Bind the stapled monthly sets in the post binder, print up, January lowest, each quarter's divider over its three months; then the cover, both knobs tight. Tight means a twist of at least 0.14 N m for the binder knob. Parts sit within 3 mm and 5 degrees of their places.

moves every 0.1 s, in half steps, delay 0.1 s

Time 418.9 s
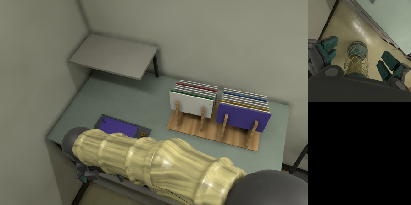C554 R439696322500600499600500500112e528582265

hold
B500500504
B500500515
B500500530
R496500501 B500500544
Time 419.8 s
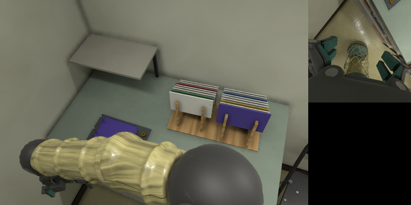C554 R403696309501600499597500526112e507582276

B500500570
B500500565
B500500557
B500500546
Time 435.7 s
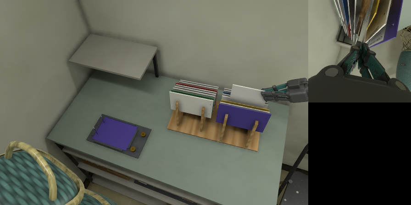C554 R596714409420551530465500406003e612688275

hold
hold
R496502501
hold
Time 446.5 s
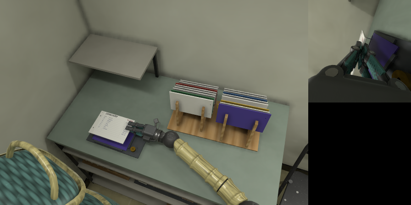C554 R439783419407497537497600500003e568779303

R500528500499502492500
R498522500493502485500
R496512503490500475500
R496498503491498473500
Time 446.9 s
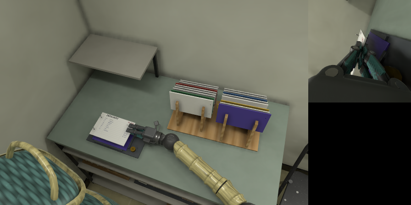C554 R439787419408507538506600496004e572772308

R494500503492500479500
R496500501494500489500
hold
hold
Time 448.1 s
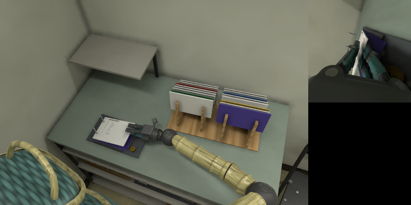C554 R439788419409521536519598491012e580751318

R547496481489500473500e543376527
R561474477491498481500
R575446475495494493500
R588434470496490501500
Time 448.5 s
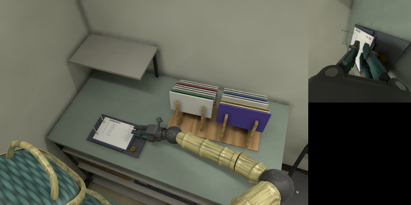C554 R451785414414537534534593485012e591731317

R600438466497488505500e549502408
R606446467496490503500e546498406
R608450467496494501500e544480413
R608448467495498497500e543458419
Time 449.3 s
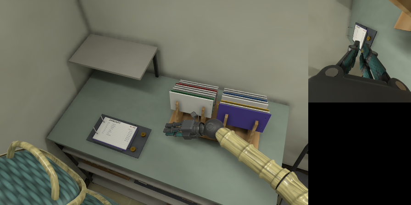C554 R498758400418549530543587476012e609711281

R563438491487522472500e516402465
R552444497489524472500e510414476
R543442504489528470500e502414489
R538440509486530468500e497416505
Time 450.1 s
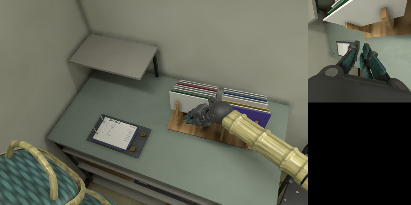C554 R518733403467584544555555437012e609673282

R500448555487546470500e454420594
R495454562487546472500e443420602
R489462567487546474500e430418610
R484468570486546476500e417426618
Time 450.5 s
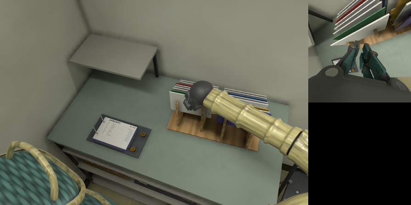C554 R518724414497591542541540418012e597655303

R478476571484546476500e408438622
R474486574482546477500e396446624
R472494572482546477500e387458621
R472500570480546477500e383474618
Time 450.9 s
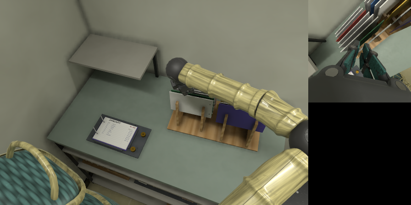C554 R514719432528593524511521403012e576643329

R471508568478546480500e380490615
R471516566478544480500e379506609
R472524562480540481500e385522597
R473530552481534485500
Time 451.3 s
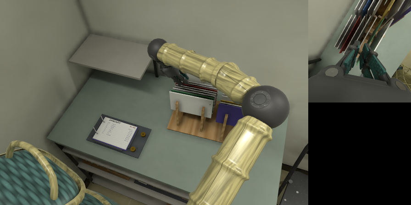C554 R509722446545589496480506402012e551644352

R476534539486526488500
R484538525490516492500e432516542
R492532514495510495500e452500525
R497514505e477496510
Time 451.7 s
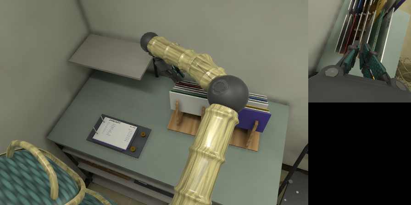C554 R505729452549585482466500406012e536648363

Re494496501
hold
hold
hold
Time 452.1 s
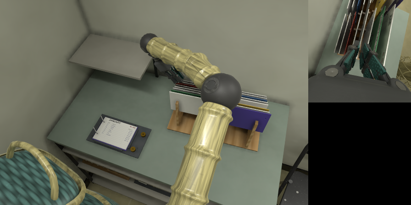C554 R505729453549585482465500406012e535647363

R498516498
R499534496498498502500
R499542496e505522507
R500540498e505524507
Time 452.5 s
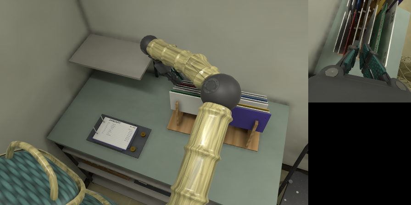C554 R505734452548586481466499406012e536650364

R498542498e501522508
R498542498e500524510
R498536498
R500532498
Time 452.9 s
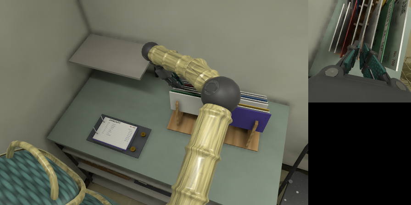C554 R505744452548586481466499406012e536655365

R500520500
hold
hold
hold
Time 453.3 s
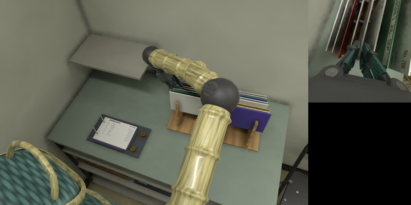C554 R505747452548586481466499406012e536656366

R500498498500500500488
hold
hold
hold
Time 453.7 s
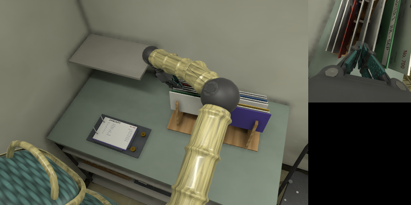C554 R505747452548586481466499406003e536656366

hold
hold
hold
R504472499501500504500
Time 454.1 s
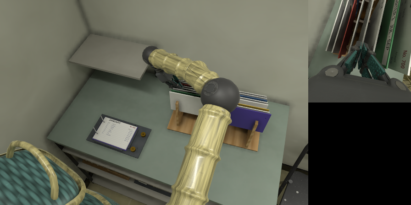C554 R505746452548586482466499406003e536656366

R509442496504500509500e528472477
R515412493507500515500e544462464
R519396493507500519500e551456454
R515390493509502527500e556456449
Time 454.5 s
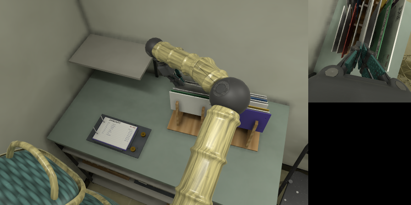C554 R508726451536592487466500406003e544648358

R509396494510502535500e564468446
R505410493514500542500e573488444
R509428492516500546500e583506441
R524448488517500550500e594522435
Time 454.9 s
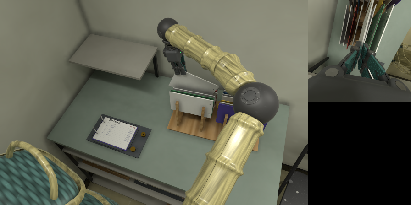C554 R509709449510599496466500406003e560644345

R538464483515500550500e601542429
R545472480517502550500
R547480479517502552500
R547496478517500552500e590576423
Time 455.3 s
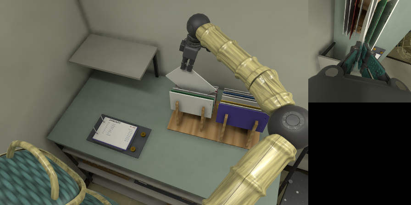C554 R520702445467594511466499406003e581654329

R550512475517500550500e584590424
R552524474515500548500e574594426
R551528477515500548500e563596430
R547536479514502544500e550592438
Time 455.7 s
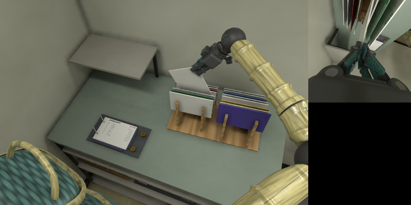C554 R531706439437574522466499406003e597673312

R544542482513502538500e539586444
R536544486512500534500
R532540488511500528500
R523536490507500519500
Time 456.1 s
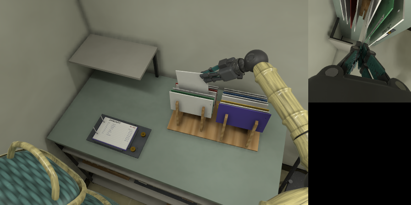C554 R539714437422556528466499406003e604690302

R509530494504500511500
R500518498
hold
R498502500
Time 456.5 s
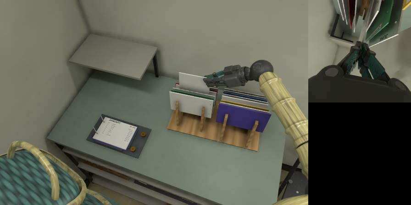C554 R540718436419551529466499406003e605694300

hold
R498502500498500498510
R498502500498500498506
hold
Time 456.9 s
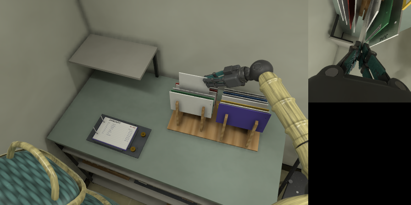C554 R540718436419552529466498406016e605694300

hold
R498500500500500498500
R494498501496500489500
R491496504492500475500e491468520
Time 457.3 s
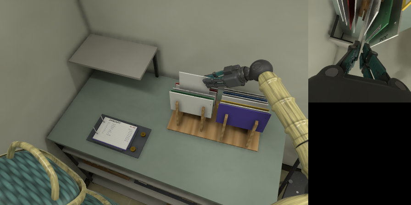C554 R540719436421555528466498406012e604692301

R485492505487498464500e485446529
R483494505484498454500e476422539
R483492505483500448500e469412544
R483490505482500446500e460414552
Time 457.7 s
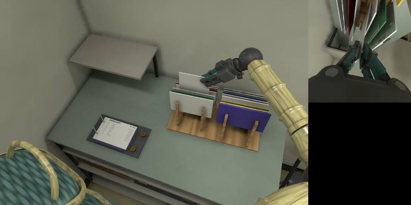C554 R536718437447583518466499406012e600678309

R483490507482500446500e453416557
R483492507481500449500e446418560
R483492505481498451500e442426561
R483492505483498452500e439434557
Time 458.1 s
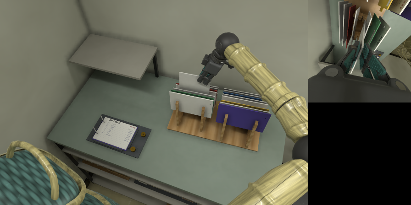C554 R534716438477597507466499406012e589661321

R487492504487500462500e449450546
R490494502491500473500
R496498501495500485500
hold
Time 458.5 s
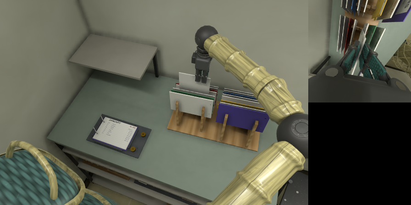C554 R532715439498600500466499406012e581652328

hold
hold
hold
hold
R500498500500500500488
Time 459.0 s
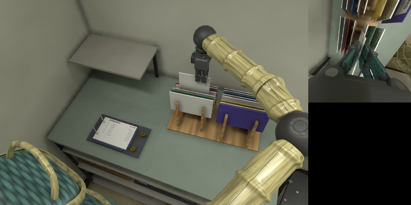C554 R532715439499600500466499406012e581652329

hold
hold
hold
hold
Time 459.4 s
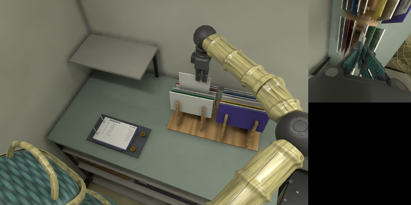C554 R532715439499600500466499406003e581652329

hold
R498472500
R500438502e491476497
R501406506e486466499
R502390510e480460500
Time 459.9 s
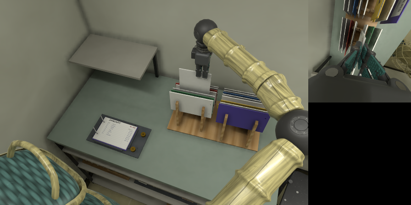C554 R532700440499600500466499406003e579648328

R493384507505496503500e481458497
R480400503511490504500e491466485
R457446497524480508500e516490473
R436498493535472514500e540518460
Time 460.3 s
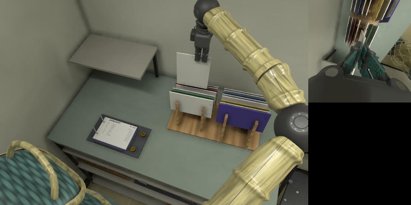C554 R525684440494599512476510403003e578641325

R427530489540466517500e552540458
R425542487540464517500e554554462
R422552483538464518500e551562467
R419558480538464518500e547566467
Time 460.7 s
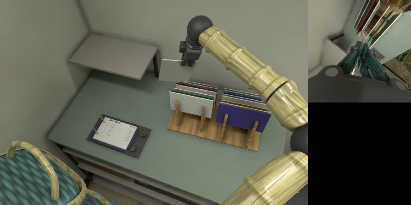C554 R511692438478592534496534406003e588651317

R419566476538462518500e544578472
R420572472538460518500e541586477
R423580469536460518500e537592479
R427584468534460518500e531598482
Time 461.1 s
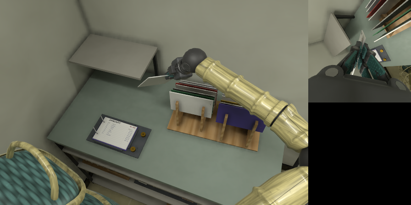C554 R494707433456576548516559421003e596668312

R429590468532458519500e523608490
R433592467532458519500e519620491
R438592470530460519500e511602494
R440590472527462517500e502578502
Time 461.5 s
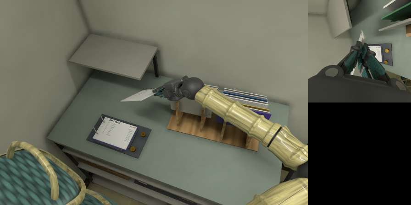C554 R480726426432557547528578444003e600690310

R439586476527468517500e497572507
R437584479528472519500e493590507
R438580481526476520500e484612511
R438574485524482520500e479622508
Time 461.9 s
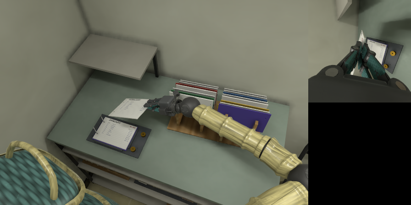C554 R465746422415536539525592470003e598709313

R436570485524486522500e472626505
R437564487522490522500e465630500
R435562489522494522500e457636496
R437562491520496521500e450636491
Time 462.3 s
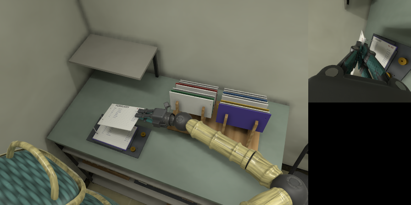C554 R451760420408514537510599488003e591736314

R442560494518498519500e445630485
R450558495515498518500e446614483
R462554494513500514500e452594482
R473548495508500509500e460576481
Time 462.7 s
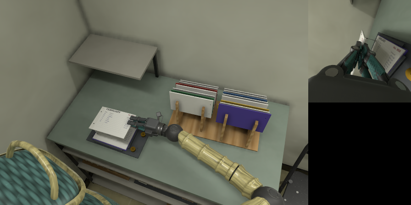C554 R442771419407500537500600498003e579761311

R483540497505500505500e469554483
R492530499
R498516500
R498504498
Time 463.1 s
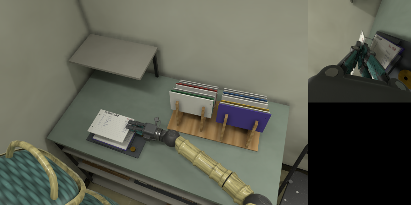C554 R440777419407498537497600500003e575768308

hold
hold
R500500500500500502500
hold
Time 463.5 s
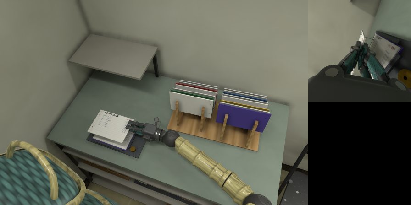C554 R440777419407497537497600500003e575769308

hold
R500502502
R501504506
hold
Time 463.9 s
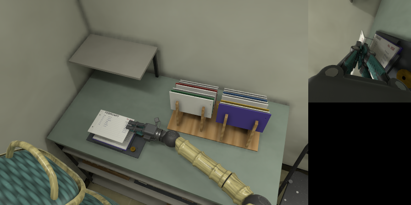C554 R441778419407497537497600500003e574769308

hold
R500502500
R500508500
R500510500
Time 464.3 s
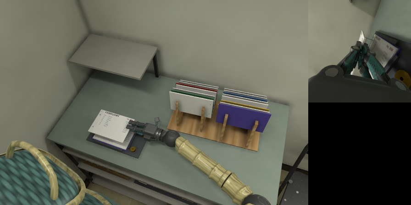C554 R441779419407497537497600500003e574770308

R498512498
R498518498
R500524498
R500528498500502498500
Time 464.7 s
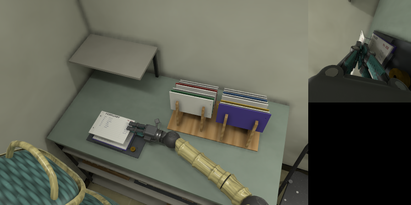C554 R441783419407497537497600500003e573772307

R500528498499502494500
R498520500494500487500
R498506502493500481500
R496502503492500479500
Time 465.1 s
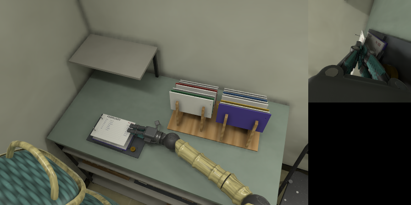C554 R440787419408508538507600496003e576765311

R496500503493500483500
R498498500496500491500
hold
R500498500500500500500
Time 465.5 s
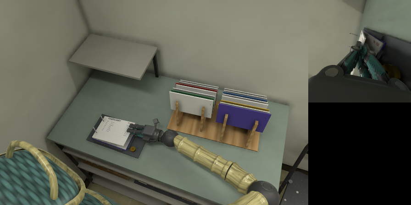C554 R440787419409515537514599494003e579755317

hold
R498500500500500500510
R498500500500500500506
hold
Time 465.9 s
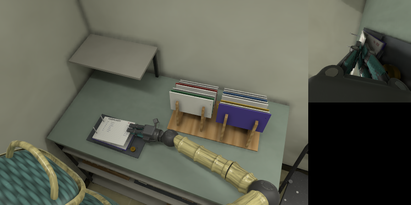C554 R440787420409515537514599494016e579754317

hold
hold
hold
R502500498500500498500
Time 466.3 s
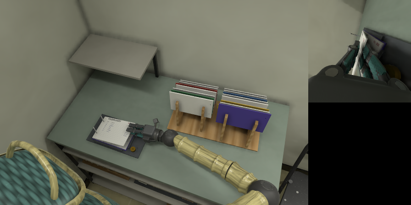C554 R440787420409515537514599493012e579754317

R513504494496500489500
R528506489490500479500
R538500485490500475500e537378534
R546492484490498475500e533376527
